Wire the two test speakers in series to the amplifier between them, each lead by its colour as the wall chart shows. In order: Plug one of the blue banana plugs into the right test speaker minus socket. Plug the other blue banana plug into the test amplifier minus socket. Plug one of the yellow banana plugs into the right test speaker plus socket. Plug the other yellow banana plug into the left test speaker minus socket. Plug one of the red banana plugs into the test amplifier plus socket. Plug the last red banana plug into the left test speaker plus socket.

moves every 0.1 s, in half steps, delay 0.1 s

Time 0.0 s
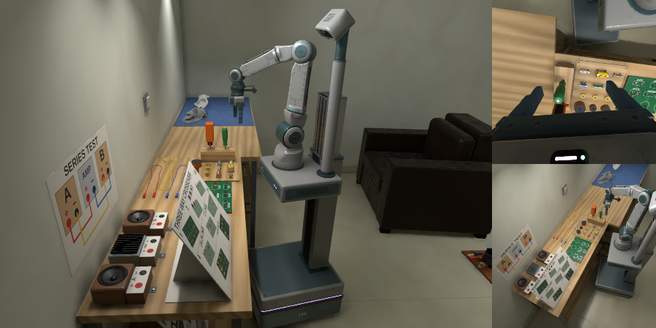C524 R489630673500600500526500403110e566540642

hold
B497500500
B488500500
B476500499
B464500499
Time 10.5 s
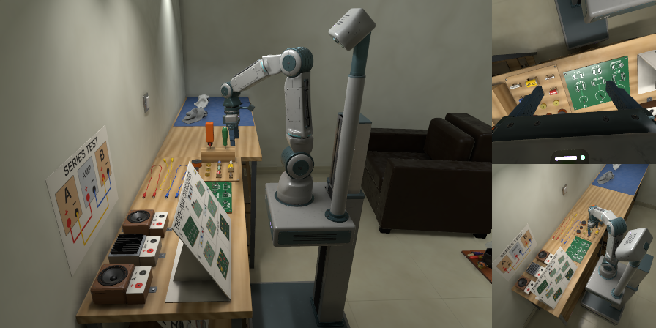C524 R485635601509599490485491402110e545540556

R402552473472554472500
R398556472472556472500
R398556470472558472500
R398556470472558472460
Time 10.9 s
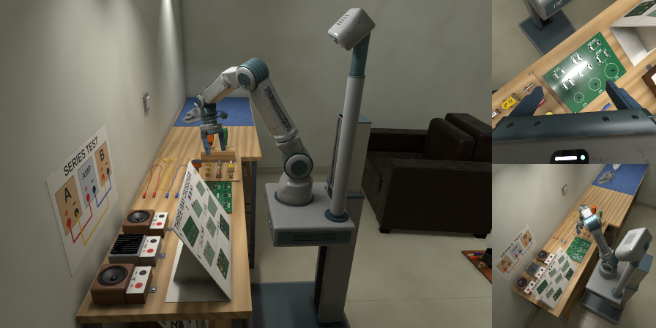C524 R464646594521591465445481419110e506551556

R396558470470556473460
R396560470470556473460
R398560472472558474480e419598540
R398562472472558472500
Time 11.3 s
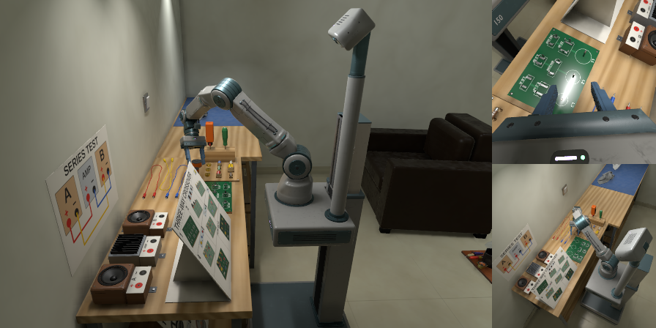C524 R442659588519577439414483452049e482571564

R398566472472556472500
R402568478472554474500
R418570482480542482500
R437568487488526491500
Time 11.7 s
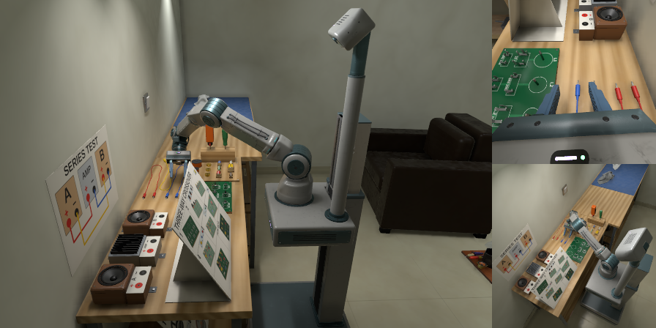C524 R421673583506560420400497491050e469592573

R461554491495512497500
R482536497
R492516498
R498504499
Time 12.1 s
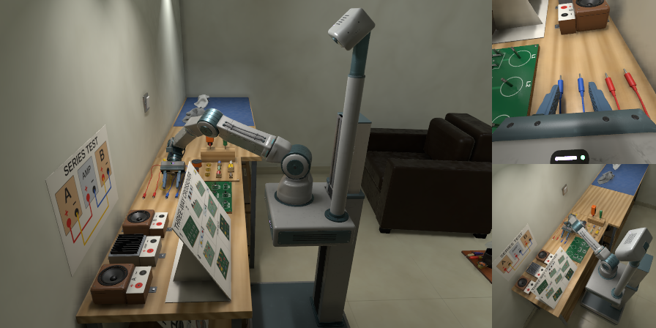C524 R414684581502557418400501498050e465604577

hold
hold
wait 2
R499500498500500500478
R497502495
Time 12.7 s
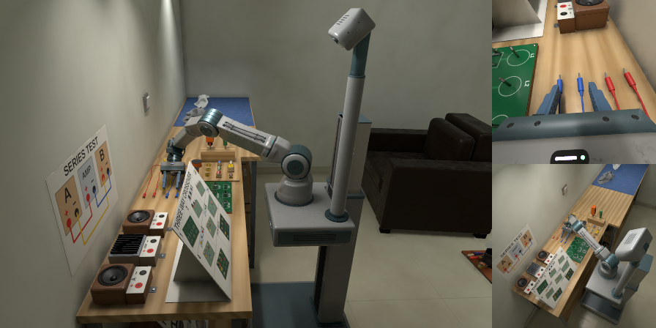C524 R414684581501557418400500499050e465604577

R496504491
R494506490e495506488
R494506490
R494504490
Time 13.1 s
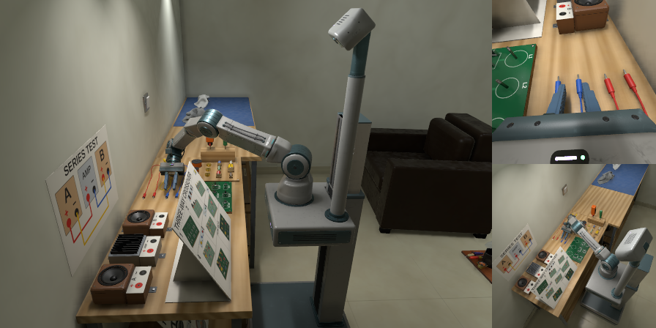C524 R413684579501557418400500499028e465605576

R496504491
R496506491
R496508493
R496508493
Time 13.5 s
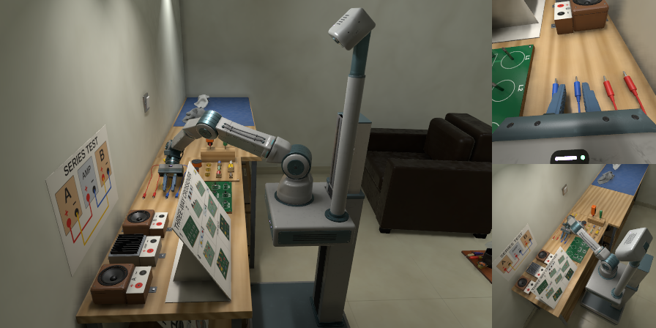C524 R412685577501557418400500499028e464605574

R496508493
R496506493502498501500
R496508493
R497510495
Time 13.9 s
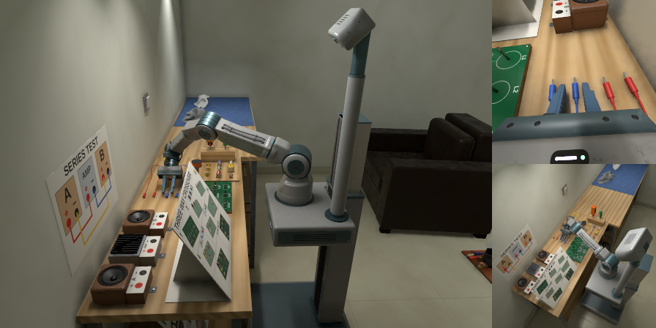C524 R411687576502557418400500498028e463606574

R499510498
R499510498
R499510498
R499512498
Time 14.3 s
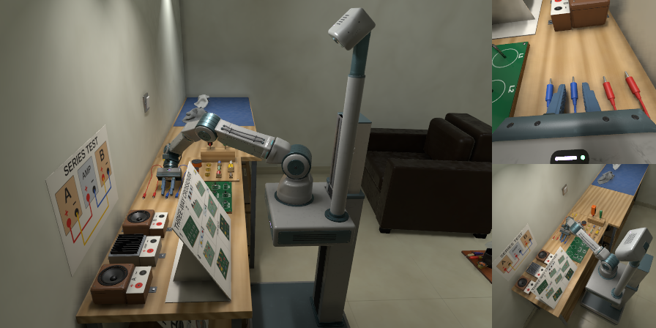C524 R411689575502558418400500498028e463608574

R500500500
hold
hold
hold
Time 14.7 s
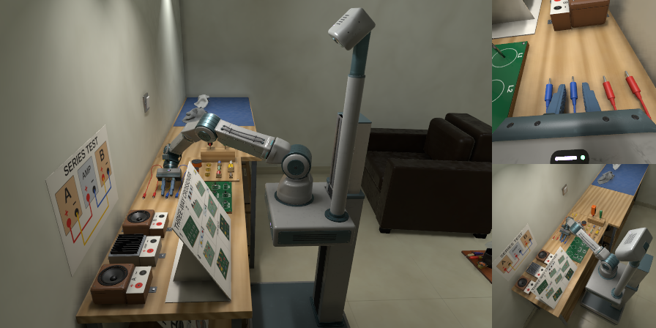C524 R410690575502558418400500498028e463608574

hold
hold
R501500498500500500472
hold
hold
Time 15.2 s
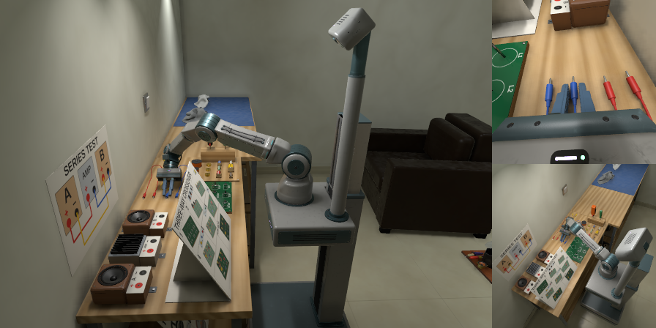C524 R411690575502558418400500498011e463608574

R498500499
hold
hold
hold
R503486497
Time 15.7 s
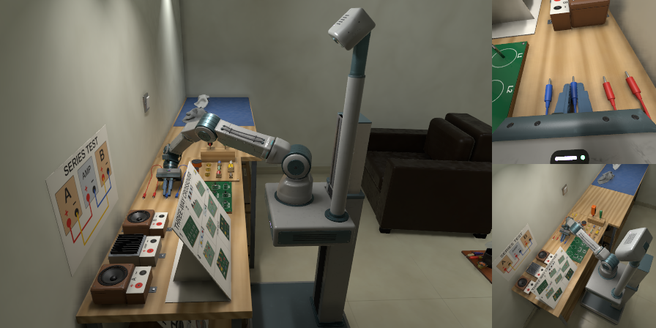C524 R410690575502558418400500498011e463608574

R505470491
R511446476509502498500
R519434462522504496500
R520436448543506493500
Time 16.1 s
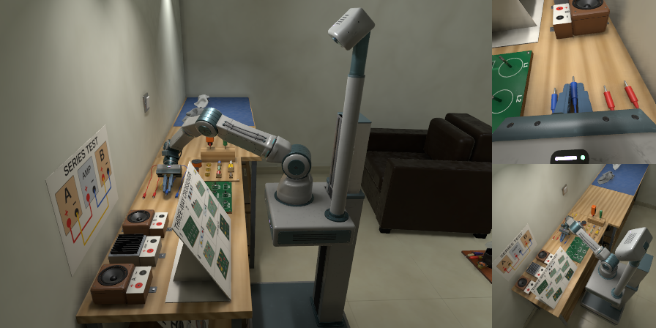C524 R412682571501561421400501499011e464601570

R522450440561508490500e547394357
R520460435570510488500e558412340
R519468430572510488500e564436339
R513474429572510488500
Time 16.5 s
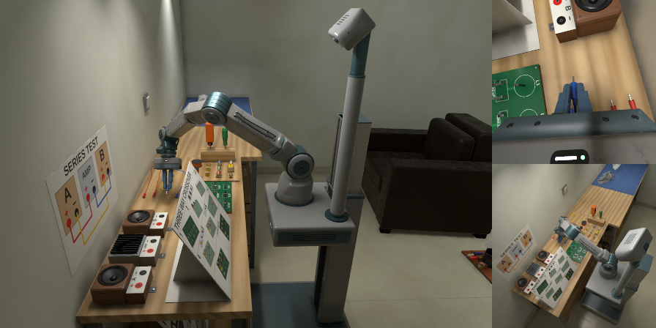C524 R417672558502589454400506508011e474580543

R509478428572512488500
R506482425573512489500
R502486422573510489500
R497488418573510491500e539584357
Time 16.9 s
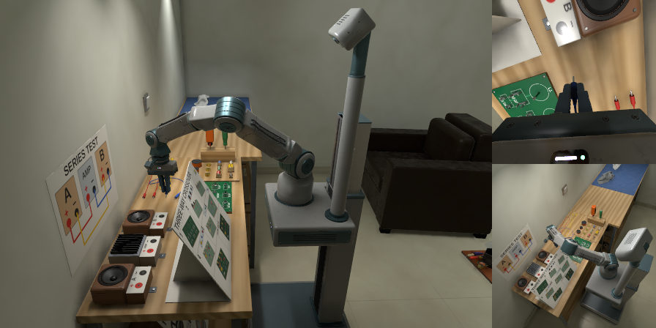C524 R420668543508600503402507520011e487576511

R497494420571510490500e528606373
R499506421563510490500e518610401
R501518428550508493500e508600432
R507526452528506495500e507568458
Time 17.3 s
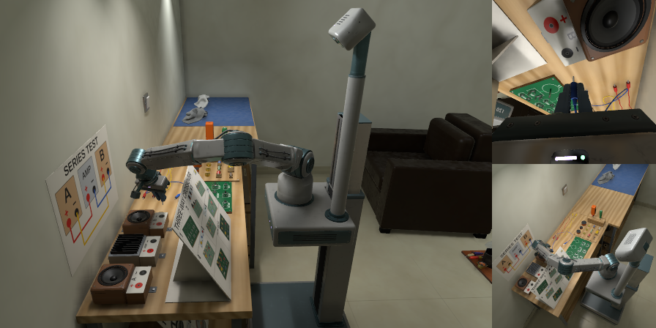C524 R420667526516587547404501529011e494595485

R511526476511502497500
R508514494
R502506499500500500500
hold
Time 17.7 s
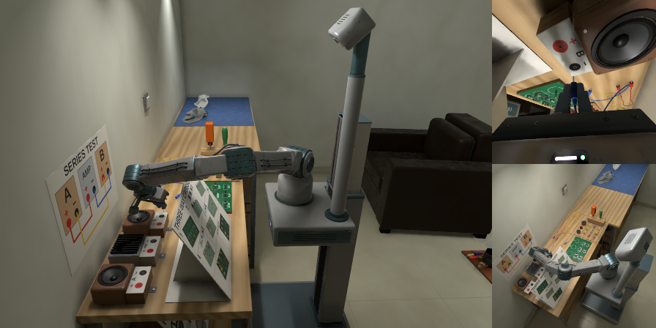C524 R421671521518582555405500530011e495604479

hold
R500500500
R497502497
R495506495
R493508494
R495508495
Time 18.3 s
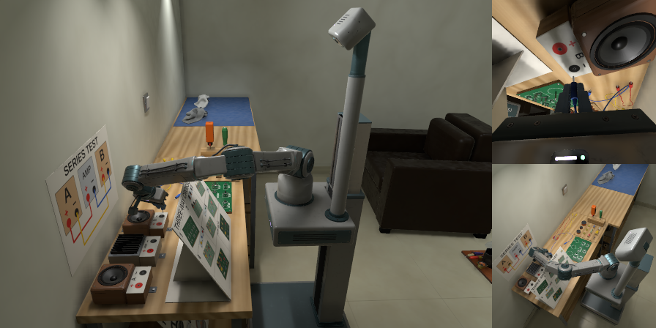C524 R421672521518582554405500531011e494605480

R495508495
R497510497
R499510498
R500508500
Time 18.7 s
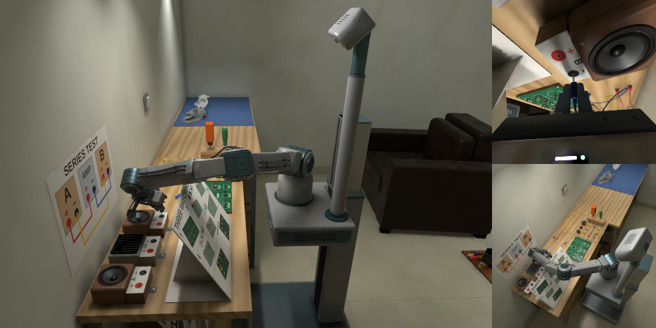C524 R419674520518582554405500531011e493607480

R500508500
R499510502
R499510502
R501510502
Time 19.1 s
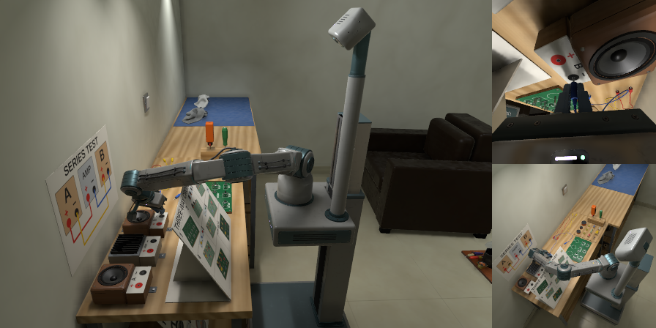C524 R419676519518582554405500530011e493607480

R500500500
hold
hold
hold
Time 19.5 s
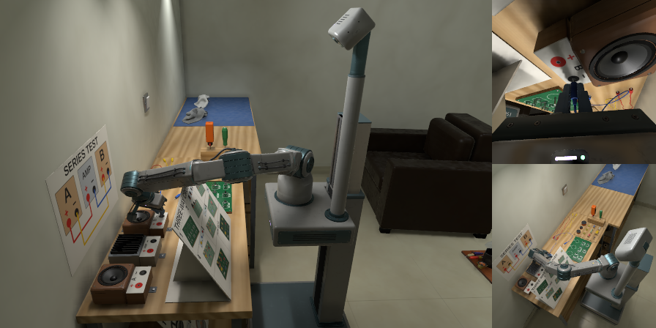C524 R419676519518582554405500531011e493608480

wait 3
R501500502
R501506502
R501510502
R501514502
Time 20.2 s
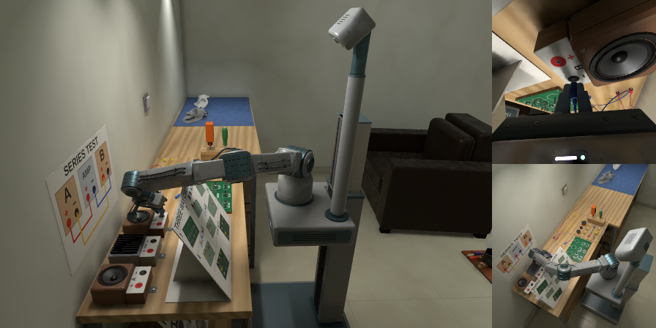C524 R419676519517582554405500530011e493607480

R501516502
R501518502
R501522502
R501524502
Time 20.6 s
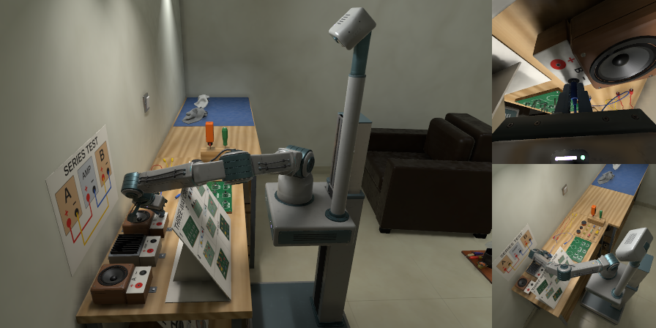C524 R419677519517582555405500530011e493608479

R501528502
R501528502
R501530502
R501536502
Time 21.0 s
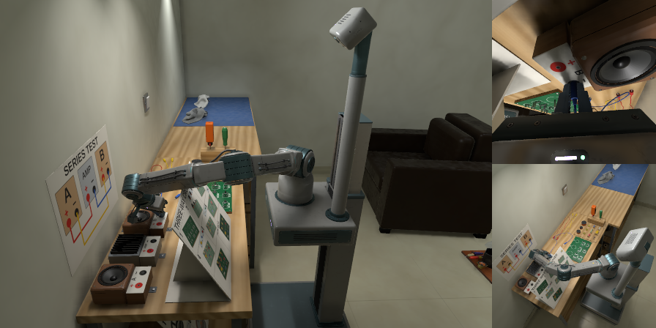C524 R419679519517582555405499530011e493609479

R494504498500500500500
hold
hold
hold
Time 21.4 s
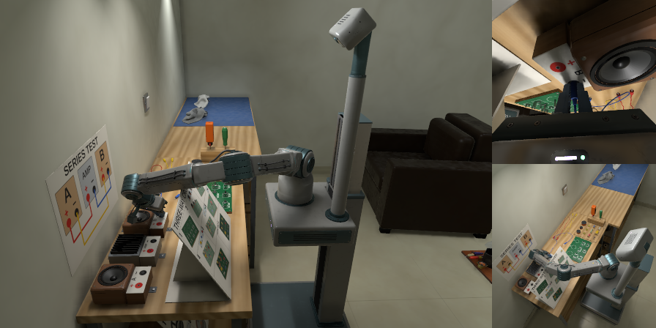C524 R419678519517582555405499531011e492609479

hold
hold
R496502499
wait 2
R498502499500500500500
hold
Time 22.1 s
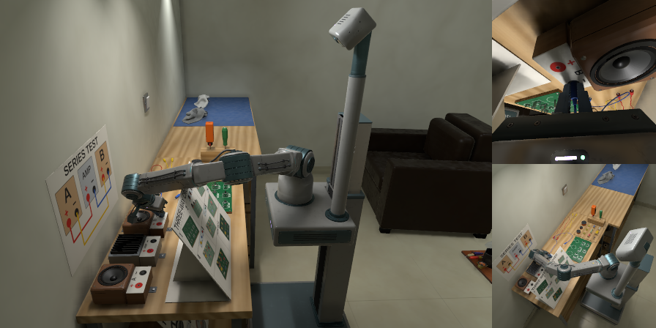C524 R419678519517582555405499531011e493609479

hold
hold
R496502499500500500510
R496502499500500500508
hold
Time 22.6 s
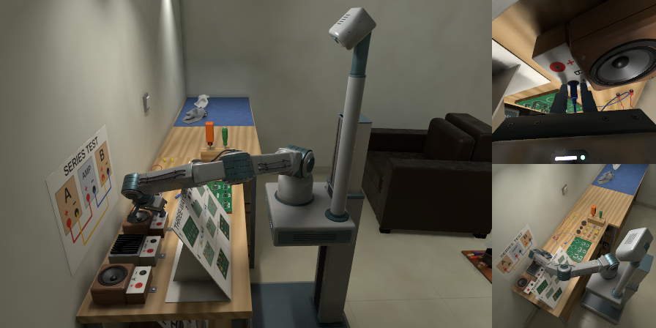C524 R419678519517582555405499531021e493609479

hold
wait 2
R499490496
R495474495
R494450507496498501500
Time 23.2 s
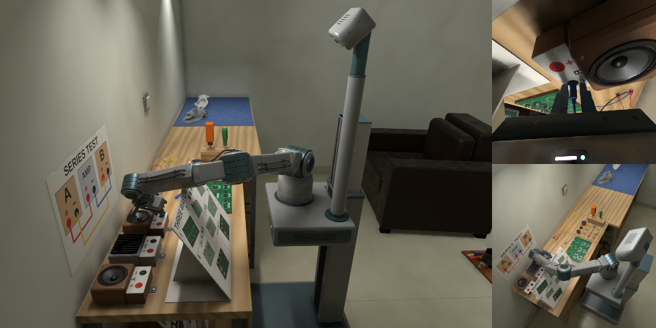C524 R419678519517582555405499531019e493609480

R498434531489498503500
R504444563467498508500
R507466589446496515500
R510484602435496518500e494378600
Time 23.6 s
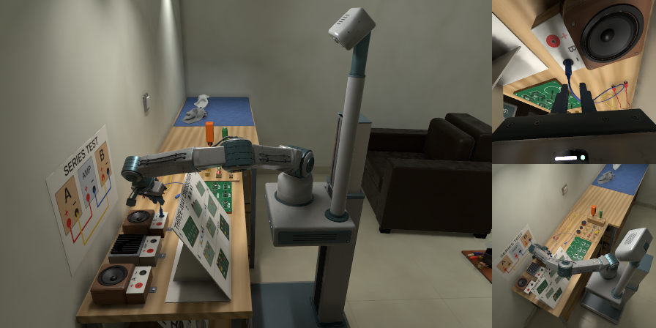C524 R418666524514588545404500529019e494596485

R512498601433496517531
R511508596433496517500
R511512596431496517500
R513516597431494517500e455468658
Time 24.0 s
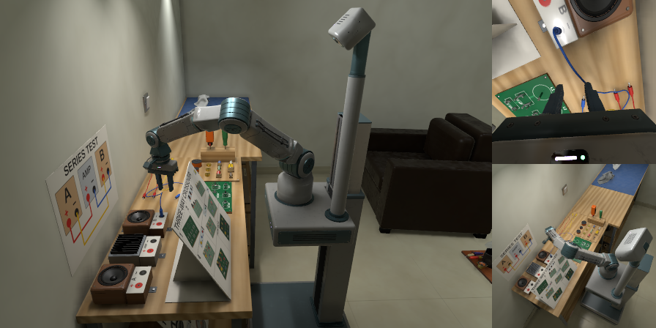C524 R420665546502600499403502526050e490573510

R512522594433494519500e449500656
R513534590433496519500e441532658
R512544586435496518500
R510560571448496515500
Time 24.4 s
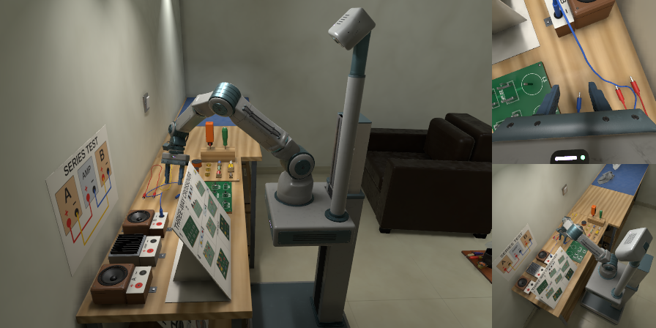C524 R423670565491587451402501521050e480572543

R509568552464496509500
R507558527482498504500
R503540511494500500500
R502520501
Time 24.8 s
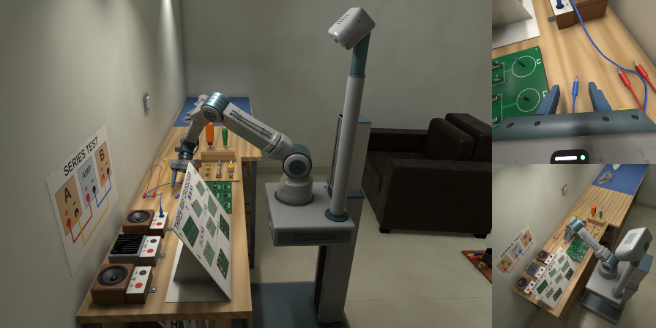C524 R424682578486569429402500519050e471586565

hold
hold
hold
R499502498500500500482
R497504495500498500500
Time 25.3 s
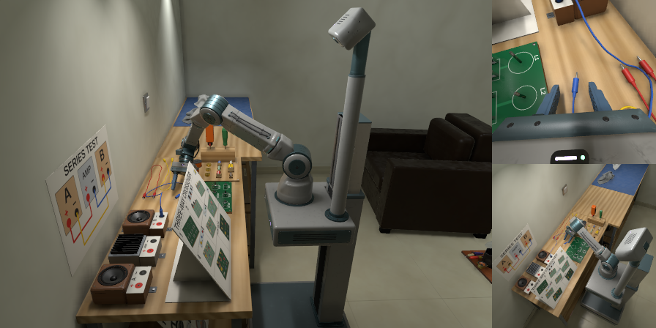C524 R424685578486569429402500519050e470587566

R496504493
R496506491500496500500
R496508491
R496510493
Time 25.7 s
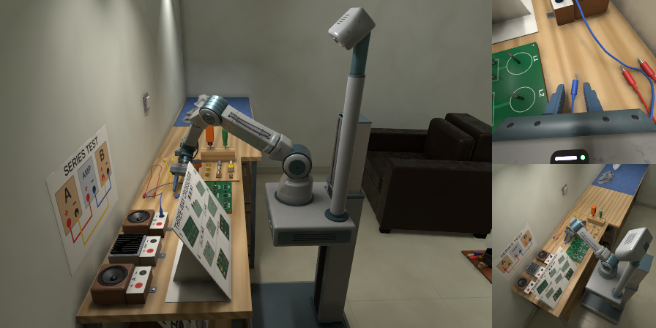C524 R423686576488569428401500517032e469588566

R497510495
R499510498499498502500
R500510500
R500512500500500500500
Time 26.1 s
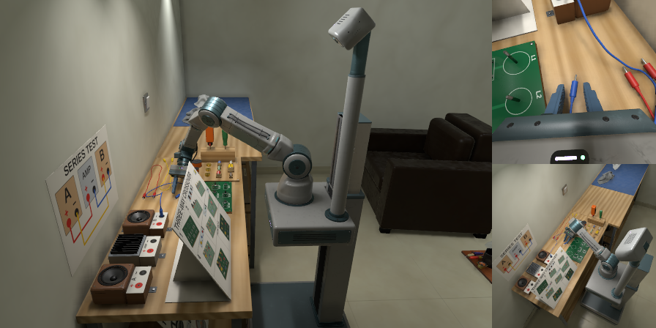C524 R423688575488568428401500516032e469590566

R500512500
R500512500e493512496
R502512501
R500500500
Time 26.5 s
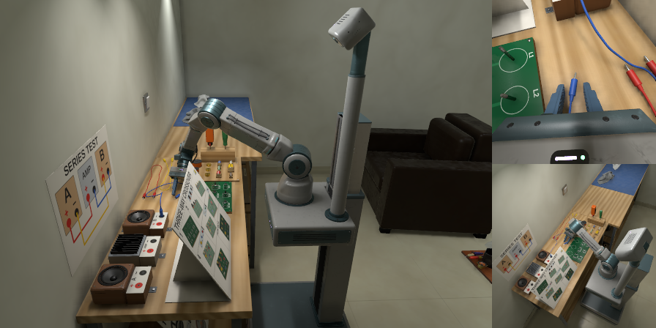C524 R423690575488568428401500516032e468591566

hold
hold
hold
hold
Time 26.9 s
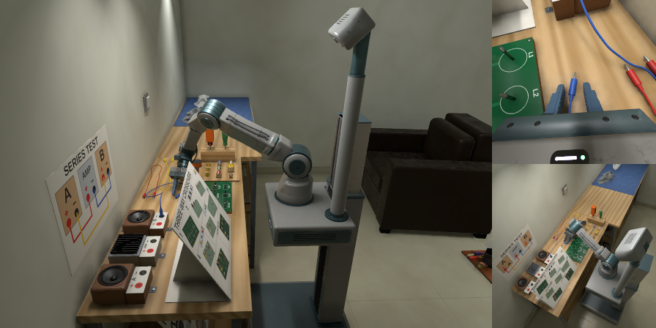C524 R423690575488568428401500516032e468592566

hold
R502500501500500500468
hold
hold
hold
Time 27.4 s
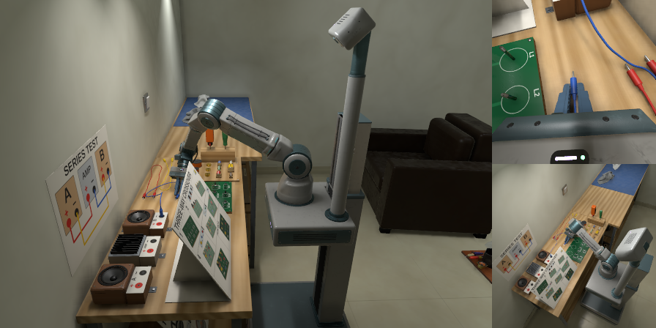C524 R423690575488568428401500516011e468591565

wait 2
R501488496
R503472488
R508450469501496504500
R516434448501488511500
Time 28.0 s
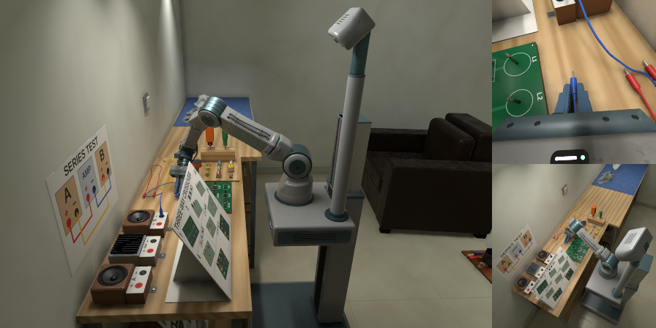C524 R423686573488568428401499516010e469589564

R521436429507464529500
R522446419510440548500
R518460418511428559500
R517470422509424560500
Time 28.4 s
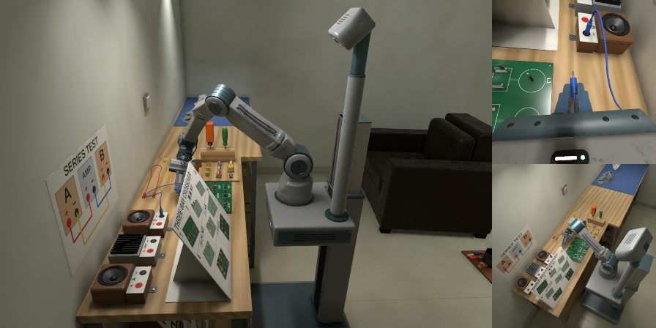C524 R428674558492569428405473484010e477575556

R515476421506422562500e529468469
R513478423506422562500e527472470
R511482420504422561500e524474473
R509482420502422563500e520478479
